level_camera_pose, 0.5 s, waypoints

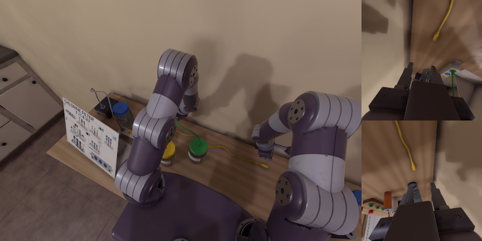R 431 678 285, 53 85 0, 36 -22 91, 44. L -47 669 522, -43 83 37, -36 22 -91, 44. Base. Camera 830, 0 81 58, 100 0 0
R608670321553585500536478591044 L488667380457583537464522409044 B500500500

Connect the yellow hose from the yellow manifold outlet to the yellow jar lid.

R617691317564571470542500591044 L490690379436571531457501409044
